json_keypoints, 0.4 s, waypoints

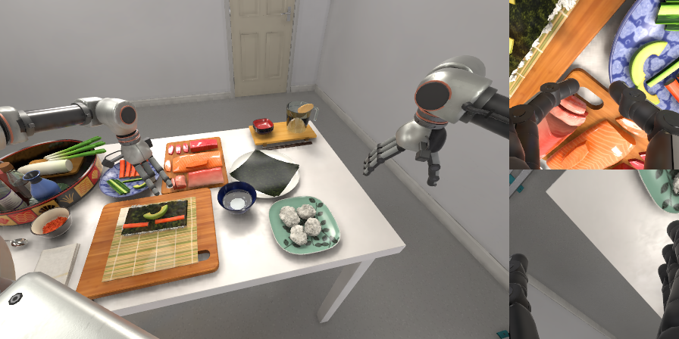R 654 -147 225, 0 0 -100, 0 100 0, 126, tips 0 -75 145, 23 74 147, 0 74 147, -23 74 147. L 497 570 82, -3 -6 -100, 31 95 -7, 28, tips 0 24 145, 23 -98 133, 0 -22 146, -23 -102 129. Camera 127 31 622, 68 28 -68, 38 -93 0
{"right": {"points": [654.0, -147.3, 344.6, 654.0, -220.4, 224.6, 654.0, -74.3, 224.6], "thumb": [0.0, -75.3, 145.1], "index": [23.0, 73.6, 146.7], "middle": [0.0, 73.6, 146.7], "ring": [-23.0, 73.6, 146.7]}, "left": {"points": [500.6, 576.9, 201.4, 504.8, 592.6, 80.1, 489.7, 547.1, 83.2], "thumb": [0.0, 23.7, 144.7], "index": [23.0, -98.4, 132.9], "middle": [0.0, -22.0, 146.5], "ring": [-23.0, -102.3, 129.3]}}

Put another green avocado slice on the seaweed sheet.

{"right": {"points": [654.0, -147.3, 344.6, 654.0, -220.3, 224.6, 654.0, -74.2, 224.6]}, "left": {"points": [520.9, 600.5, 197.0, 525.4, 617.5, 75.8, 512.3, 570.6, 78.6], "thumb": [0.0, 24.2, 144.6], "index": [23.0, -102.3, 129.2], "middle": [0.0, -22.1, 146.4], "ring": [-23.0, -102.3, 129.4]}}
